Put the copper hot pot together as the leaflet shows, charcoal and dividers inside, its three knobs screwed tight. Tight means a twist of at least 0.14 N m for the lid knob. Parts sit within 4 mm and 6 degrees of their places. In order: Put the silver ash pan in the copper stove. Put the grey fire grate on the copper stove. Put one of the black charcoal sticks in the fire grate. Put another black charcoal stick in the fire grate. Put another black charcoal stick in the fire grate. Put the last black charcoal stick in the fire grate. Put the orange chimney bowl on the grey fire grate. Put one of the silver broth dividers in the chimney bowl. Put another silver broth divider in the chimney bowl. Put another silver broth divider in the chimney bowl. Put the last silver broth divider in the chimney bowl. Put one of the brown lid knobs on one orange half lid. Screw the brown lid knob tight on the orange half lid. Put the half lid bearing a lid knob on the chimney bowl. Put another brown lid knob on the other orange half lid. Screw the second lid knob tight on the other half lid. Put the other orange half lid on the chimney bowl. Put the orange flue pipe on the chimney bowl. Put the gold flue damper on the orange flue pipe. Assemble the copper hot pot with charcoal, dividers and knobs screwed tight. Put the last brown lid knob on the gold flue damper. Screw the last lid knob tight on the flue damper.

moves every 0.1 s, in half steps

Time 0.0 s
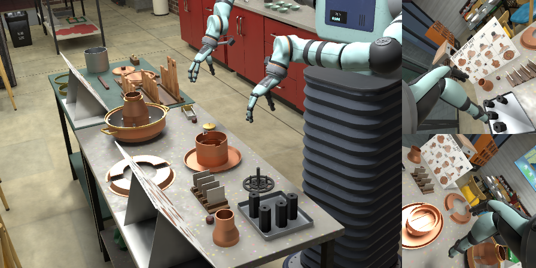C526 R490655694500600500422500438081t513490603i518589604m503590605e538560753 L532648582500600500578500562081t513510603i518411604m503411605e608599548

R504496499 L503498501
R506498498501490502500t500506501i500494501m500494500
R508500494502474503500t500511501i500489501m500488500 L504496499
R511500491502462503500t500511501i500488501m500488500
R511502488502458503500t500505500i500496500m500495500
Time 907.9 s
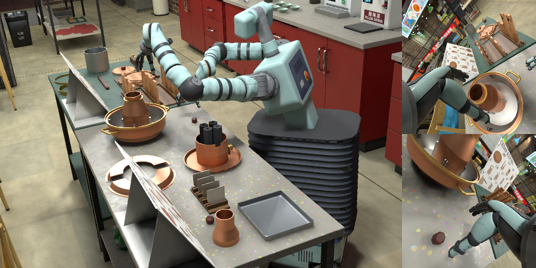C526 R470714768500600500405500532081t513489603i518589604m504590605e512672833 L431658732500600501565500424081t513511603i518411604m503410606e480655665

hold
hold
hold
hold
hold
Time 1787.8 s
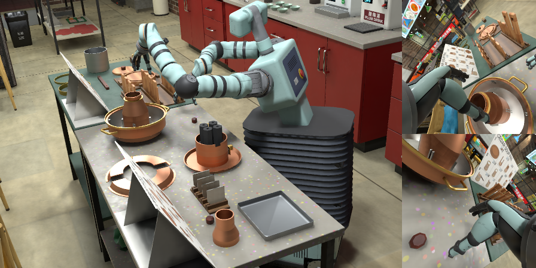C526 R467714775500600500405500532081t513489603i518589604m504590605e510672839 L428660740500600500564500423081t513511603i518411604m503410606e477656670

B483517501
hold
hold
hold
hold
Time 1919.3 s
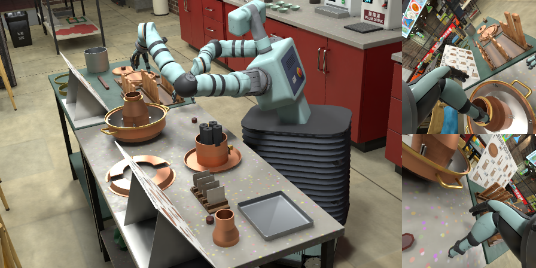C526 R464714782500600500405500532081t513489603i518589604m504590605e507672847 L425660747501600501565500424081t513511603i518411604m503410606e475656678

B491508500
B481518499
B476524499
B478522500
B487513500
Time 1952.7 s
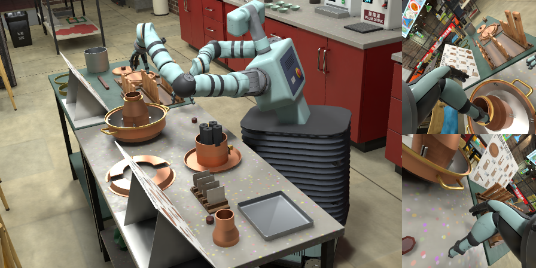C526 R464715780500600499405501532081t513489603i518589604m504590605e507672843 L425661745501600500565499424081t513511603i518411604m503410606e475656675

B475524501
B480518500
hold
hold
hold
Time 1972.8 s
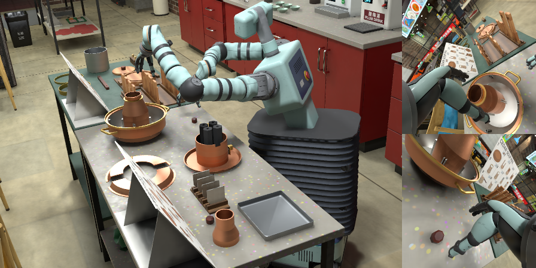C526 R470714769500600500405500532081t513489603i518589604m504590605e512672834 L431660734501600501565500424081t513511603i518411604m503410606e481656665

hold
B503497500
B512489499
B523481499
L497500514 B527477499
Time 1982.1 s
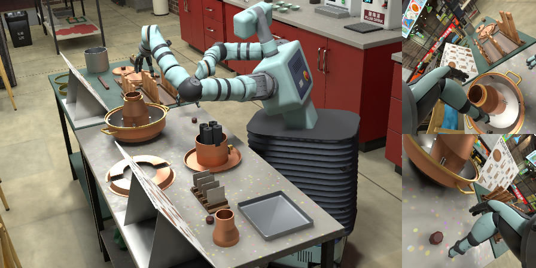C526 R470714769500600500405500533081t513489603i518589604m504590605e512672834 L430660734501600500564500423081t513511603i518411604m503410606e479656666

hold
hold
B501499500
B508492500
B519482500
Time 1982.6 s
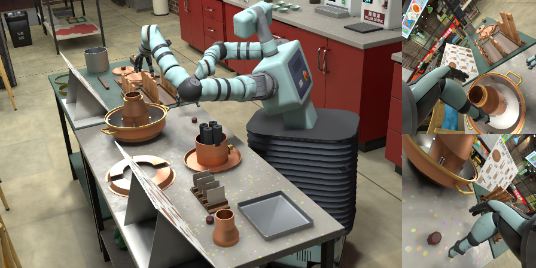C526 R469714771500600501405500533081t513489603i518589604m504590605e511672836 L429660736500600501564501423081t513511603i518411604m503410606e479656668

B525476500
B523477500
B514485500
hold
hold
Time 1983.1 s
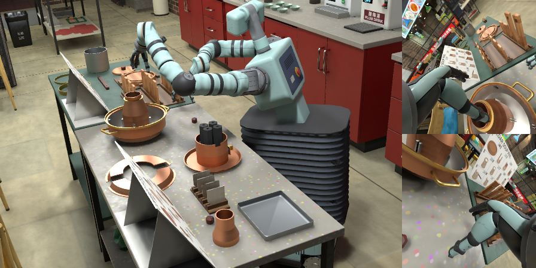C526 R464714783500600500405500532081t513489603i518589604m504590605e506672848 L425660749500600500564500423081t513511603i518411604m503410606e474656679

hold
hold
hold
hold
hold
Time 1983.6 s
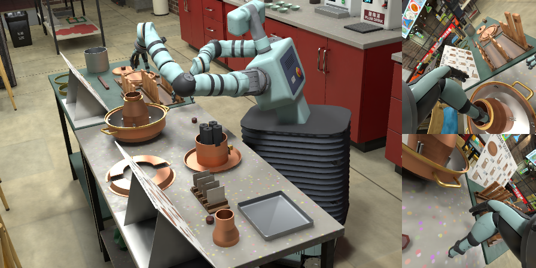C526 R464714783500600500405500533081t513489603i518589604m504590605e507672848 L424661748501600500564500423081t513511603i518411604m503410606e474656679

hold
hold
hold
hold
hold
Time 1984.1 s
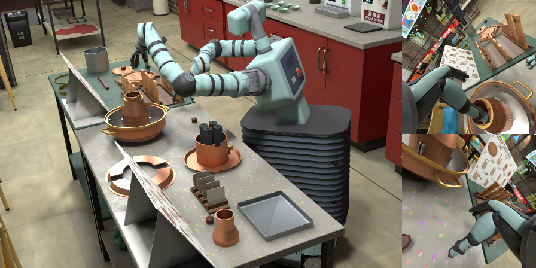C526 R464714783500600500405500533081t513489603i518589604m504590605e507672848 L424660748501600500564500423081t513511603i518411604m503410606e474656679

hold
hold
hold
hold
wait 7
B499501500
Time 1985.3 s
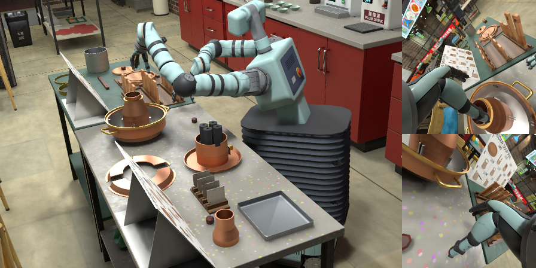C526 R464714783500600500405500533081t513489603i518589604m504590605e507672847 L425660748501600501564500423081t513511603i518411604m503410606e474656679

B491509500
B481519501
B476524501
B478522502
B486514501
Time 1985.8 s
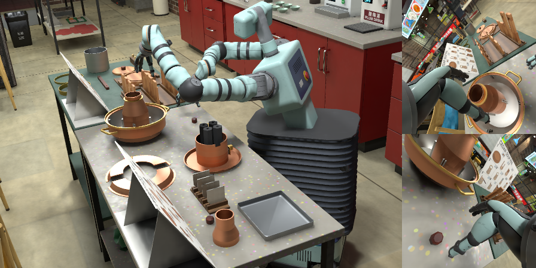C526 R470713767500600501405499532081t513489603i518589604m504590605e511672835 L431660732500600501565501424081t513511603i518411604m503410606e479656666

hold
hold
hold
hold
hold
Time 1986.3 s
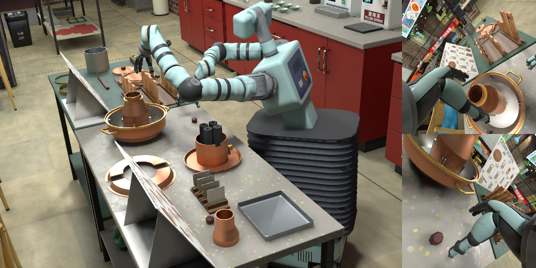C526 R470714769500600500405500532081t513489603i518589604m504590605e512672834 L430660734501600501565500424081t513511603i518411604m503410606e480656665

hold
hold
hold
hold
hold
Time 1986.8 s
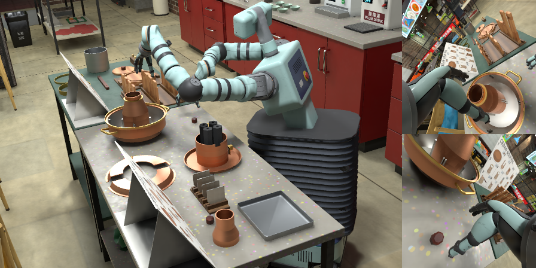C526 R469714769500600500405500532081t513489603i518589604m504590605e512672834 L430660734501600500564500424081t513511603i518411604m503410606e480656665

hold
hold
B501499500
B507494500
B517484500
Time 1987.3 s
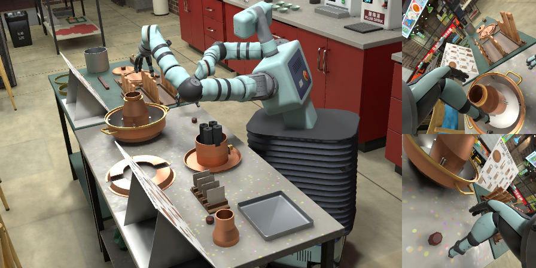C526 R469714770500600500405500532081t513489603i518589604m504590605e511672835 L429660735500600501565501424081t513511603i518411604m503410606e479656667

B524477500
B525476499
B519483499
hold
hold
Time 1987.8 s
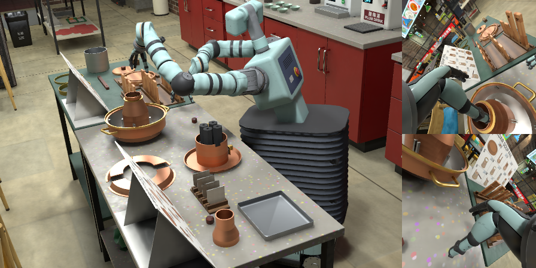C526 R463715784500600499405501532081t513489603i518589604m504590605e505672848 L423661749501600500564500423081t513511603i518411604m503410606e473656679

hold
hold
hold
hold
hold
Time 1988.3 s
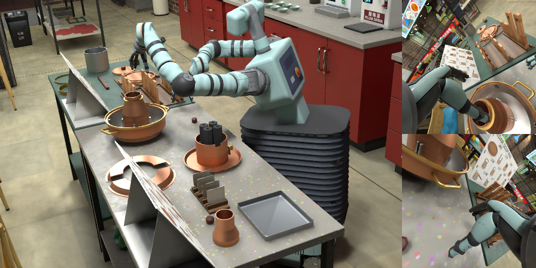C526 R463714783500600500405500532081t513489603i518589604m504590605e506672848 L423661748501600500564500423081t513511603i518411604m503410606e473656679

hold
R504496499
hold
hold
hold
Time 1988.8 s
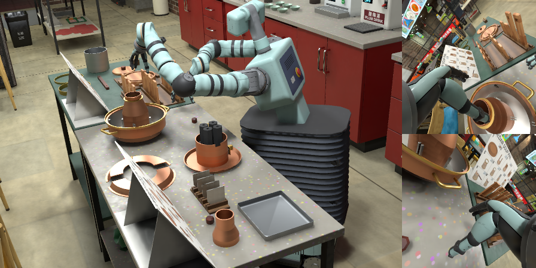C526 R463714783500600500405500532081t513489603i518589604m504590605e506672848 L424660748501600500564500423081t513511603i518411604m503410606e473656679

hold
hold
hold
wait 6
B499501500
B492507500
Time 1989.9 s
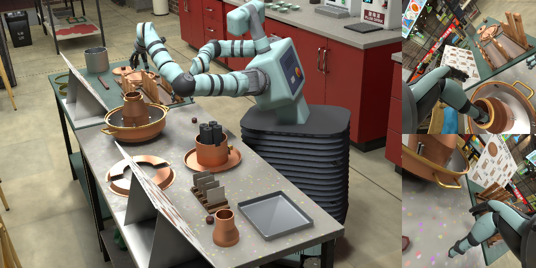C526 R463714783500600500405500532081t513489603i518589604m504590605e506672847 L424660748501600500564500423081t513511603i518411604m503410606e473656679

B482517501
B476524501
B477523501
B484515501
hold
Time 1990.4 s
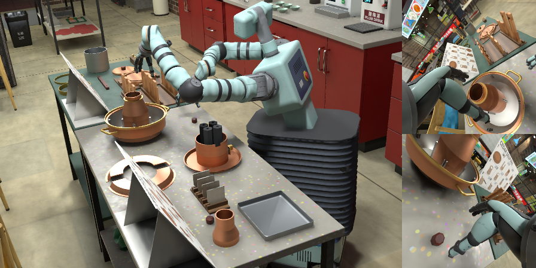C526 R470714767500600501405499532081t513489603i518589604m504590605e511672834 L430660731500600502565501424081t513511603i518411604m503410606e479656665

hold
hold
hold
hold
hold
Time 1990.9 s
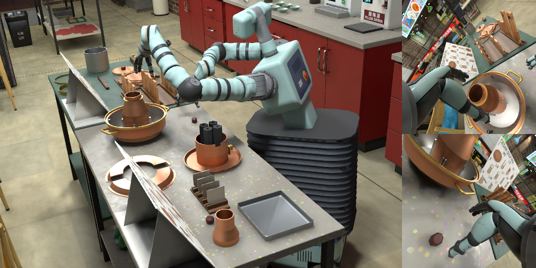C526 R469714769500600500405500532081t513489603i518589604m504590605e511672834 L430660733500600501565500424081t513511603i518411604m503410606e480656665

hold
L500498507
hold
hold
hold
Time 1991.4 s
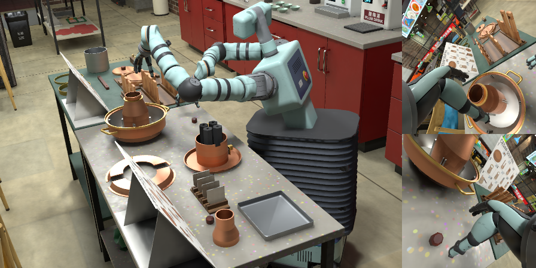C526 R469714769500600500405500532081t513489603i518589604m504590605e511672834 L429660734501600501565500424081t513511603i518411604m503410606e479656665

hold
hold
B505495500
B515485500
B523477500
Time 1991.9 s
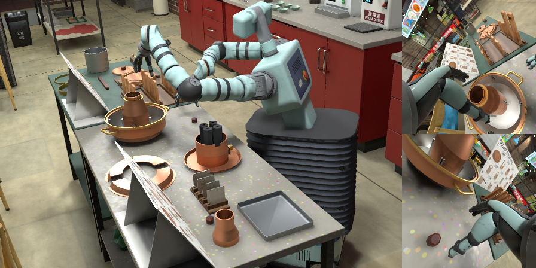C526 R468714772500600501405500532081t513489603i518589604m504590605e510672838 L429660736500600501565501424081t513511603i518411604m503410606e478656669

B525476499
B518482499
hold
hold
hold
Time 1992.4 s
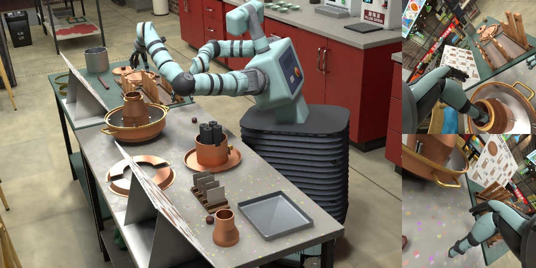C526 R463715784500600499405501532081t513489603i518589604m504590605e506672847 L424661749501600500564500424081t513511603i518411604m503410606e474656679

hold
hold
hold
hold
hold
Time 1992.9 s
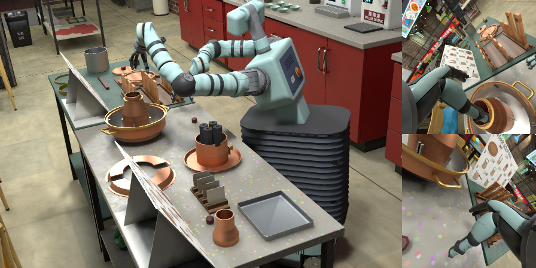C526 R463714783500600500405500532081t513489603i518589604m504590605e506672848 L424661748501600500564500424081t513511603i518411604m503410606e474656679

hold
hold
hold
hold
hold
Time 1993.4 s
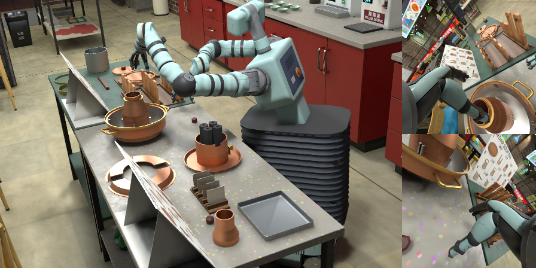C526 R463714783500600500405500532081t513489603i518589604m504590605e506672847 L424660748501600500565500424081t513511603i518411604m503410606e474656679

hold
hold
hold
hold
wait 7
B495504500
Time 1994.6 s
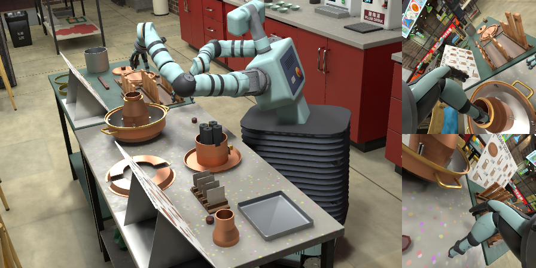C526 R464714783500600500405500532081t513489603i518589604m504590605e506672847 L424660747501600500565500424081t513511603i518411604m503410606e474656679

B485513500
B476521499
B473523499
B477519500
B487510500
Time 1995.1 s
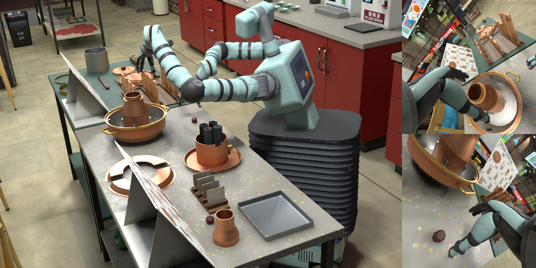C526 R472714767500600501405499532081t513489603i518589604m504590605e513672834 L432660732500600501564501424081t513511603i518411604m503410606e481656666

hold
hold
hold
hold
hold
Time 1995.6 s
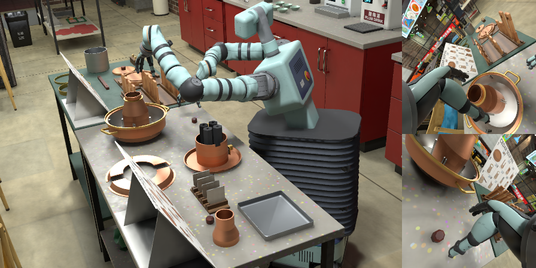C526 R471714769500600500405500532081t513489603i518589604m504590605e513672833 L431660733500600501564500423081t513511603i518411604m503410606e481656665

hold
hold
hold
hold
hold
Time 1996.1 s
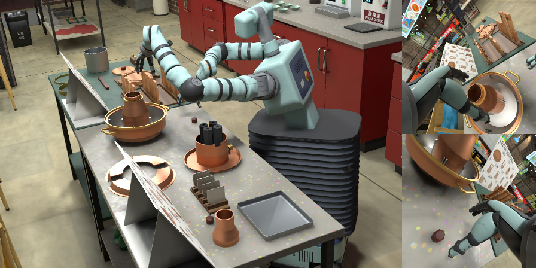C526 R471714769500600500405500532081t513489603i518589604m504590605e513672833 L431660734501600501564500423081t513511603i518411604m503410606e481656665

hold
hold
B502498500
B510491500
B521482500
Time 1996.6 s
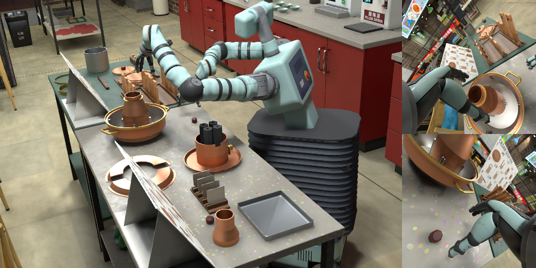C526 R470714771500600501405500532081t513489603i518589604m504590605e512672836 L430660736500600501564501424081t513511603i518411604m503410606e480656667

B528476501
B526476501
B518483500
hold
hold
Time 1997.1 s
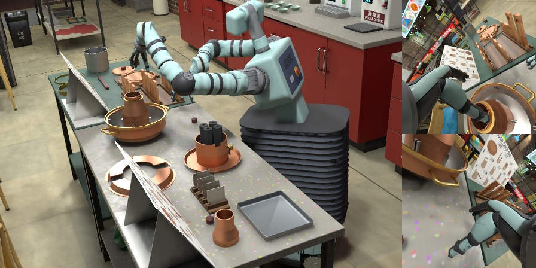C526 R464714785500600499405500532081t513489603i518589604m504590605e506672849 L424660750500600500564500424081t513511603i518411604m503410606e474656680

hold
hold
hold
hold
hold
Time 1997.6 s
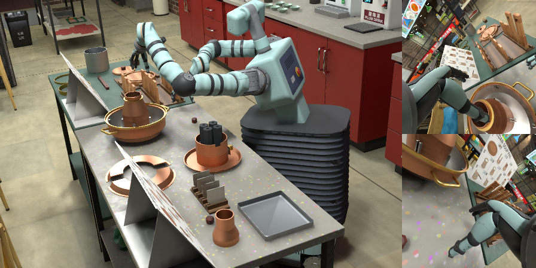C526 R463715784500600500405500532081t513489603i518589604m504590605e506672849 L424661749501600500564500424081t513511603i518411604m503410606e474656680

hold
hold
hold
hold
hold
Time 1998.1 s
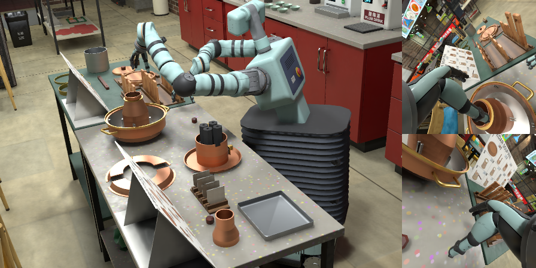C526 R464714784500600500405500532081t513489603i518589604m504590605e506672848 L424660749501600500564500424081t513511603i518411604m503410606e474656680

hold
hold
hold
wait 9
B498502500
B491509500
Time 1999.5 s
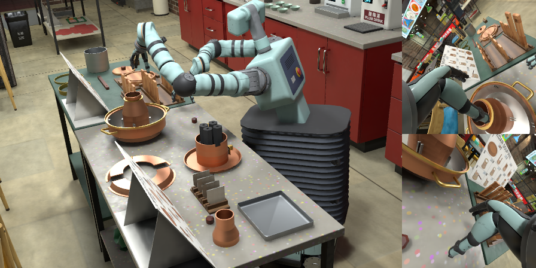C526 R464714784500600500405500532081t513489603i518589604m504590605e506672848 L424660748501600500564500424081t513511603i518411604m503410606e474656679

B481519500
B475525500
B476523500
B485514500
hold
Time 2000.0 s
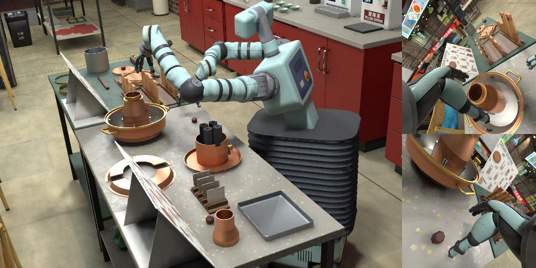C526 R471713767500600501405499532081t513489603i518589604m504590605e512672834 L431660732500600502565501424081t513511603i518411604m503410606e480656666

hold
hold
hold
hold
hold
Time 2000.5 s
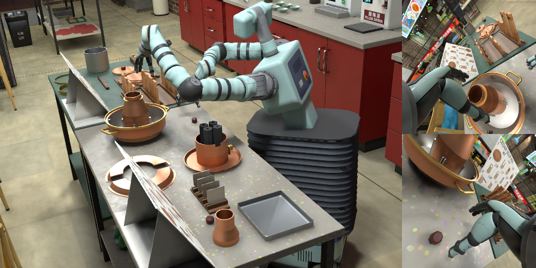C526 R470714769500600500405500532081t513489603i518589604m504590605e512672834 L430660734500600501564500424081t513511603i518411604m503410606e480656666

hold
hold
hold
hold
hold
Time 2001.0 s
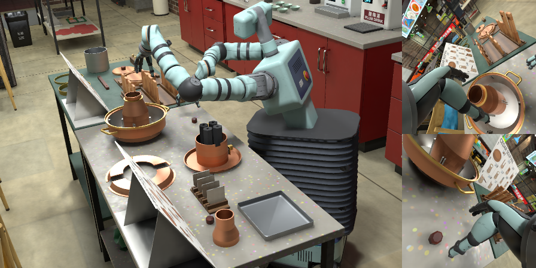C526 R470714770500600500405500532081t513489603i518589604m504590605e512672834 L430660735501600500564500424081t513511603i518411604m503410606e480656666

hold
hold
B506494500
B516484500
B523477499
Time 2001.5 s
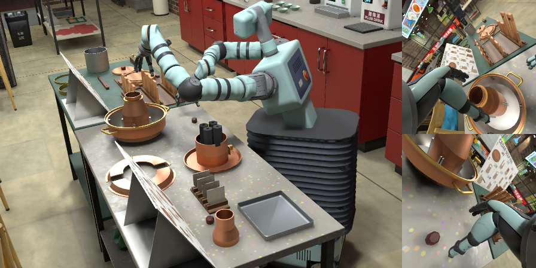C526 R468714773500600501405500532081t513489603i518589604m504590605e510672839 L429660737500600501565501424081t513511603i518411604m503410606e478656670

B524476499
B517483500
hold
hold
hold
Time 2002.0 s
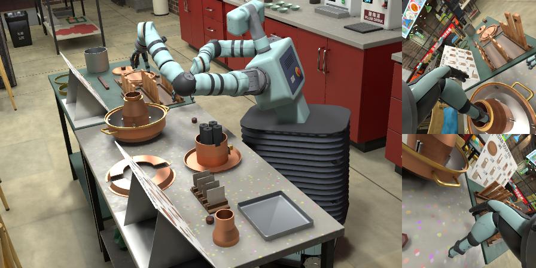C526 R464714783500600500405500532081t513489603i518589604m504590605e507672848 L425660748500600500564500423081t513511603i518411604m503410606e475656679

hold
hold
hold
hold
hold
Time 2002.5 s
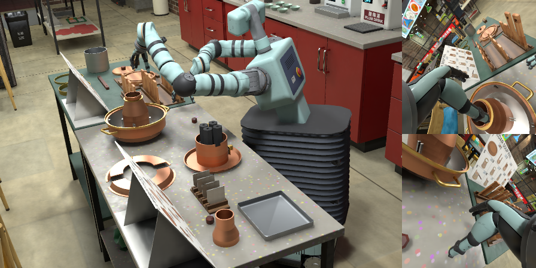C526 R464714784500600500405500532081t513489603i518589604m504590605e507672848 L424660749501600500564500423081t513511603i518411604m503410606e474656680

hold
hold
hold
hold
hold
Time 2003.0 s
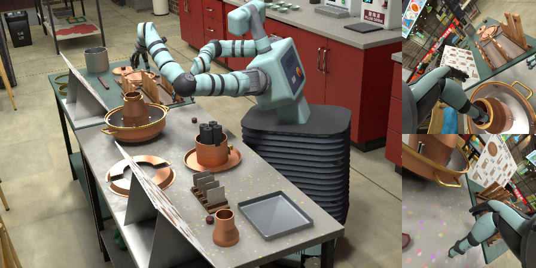C526 R464714783500600500405500532081t513489603i518589604m504590605e507672848 L425660748501600500564500423081t513511603i518411604m503410606e474656679

hold
hold
hold
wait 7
B499501500
B492507500
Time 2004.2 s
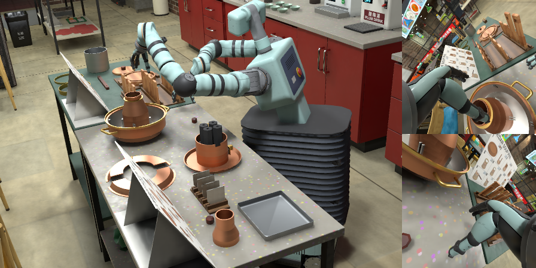C526 R464714783500600500405500532081t513489603i518589604m504590605e507672848 L425660748501600500564500423081t513511603i518411604m503410606e474656679

B482517500
B476523499
B477522499
B485515500
hold
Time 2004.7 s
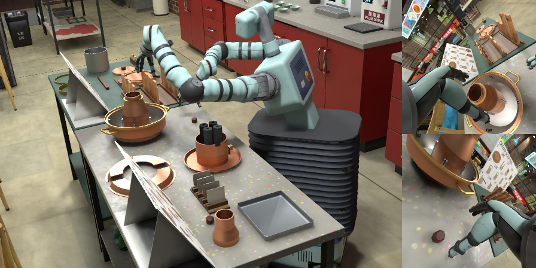C526 R471714768500600501405499532081t513489603i518589604m504590605e513672835 L431660733500600501564501423081t513511603i518411604m503410606e480656666

hold
hold
hold
hold
hold
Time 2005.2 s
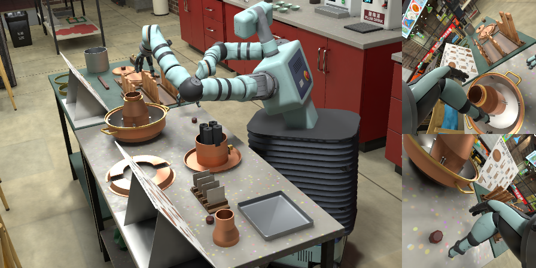C526 R470714769500600500405500532081t513489603i518589604m504590605e512672835 L431660734500600501564500423081t513511603i518411604m503410606e480656666

hold
hold
hold
hold
hold
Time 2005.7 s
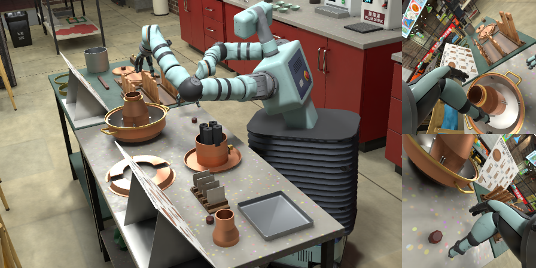C526 R470714770500600500405500533081t513489603i518589604m504590605e512672835 L430660735501600501564500423081t513511603i518411604m503410606e480656666

hold
B501499500
B507494500
B517485501
B524479501
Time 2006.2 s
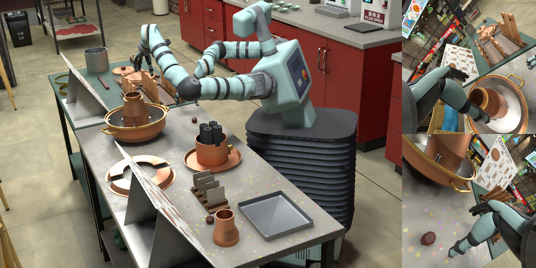C526 R467714775500600500405500532081t513489603i518589604m504590605e510672839 L428660740500600501564501424081t513511603i518411604m503410606e478656671

B524479501
B517486500
hold
hold
hold
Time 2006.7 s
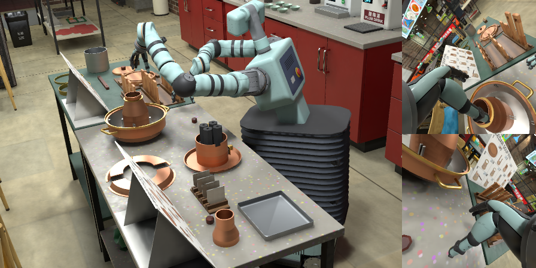C526 R464714782500600500405500532081t513489603i518589604m504590605e506672847 L425660746500600501564501424081t513511603i518411604m503410606e474656678

hold
hold
hold
hold
hold
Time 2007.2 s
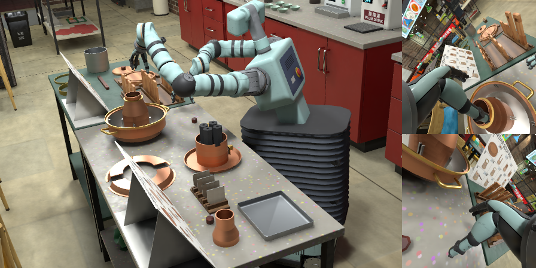C526 R463714783500600500405500532081t513489603i518589604m504590605e506672847 L424660747501600501564500424081t513511603i518411604m503410606e474656679

hold
hold
hold
hold
hold
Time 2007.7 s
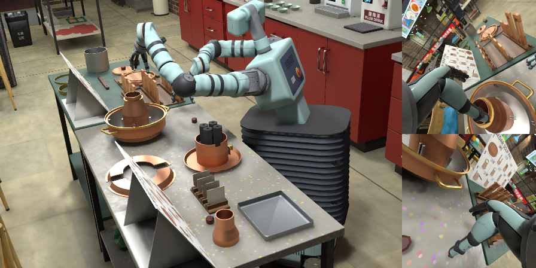C526 R464714782500600500405500532081t513489603i518589604m504590605e506672847 L424660747501600501564500424081t513511603i518411604m503410606e474656679

hold
hold
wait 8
B499501500
B492508500
B483518500
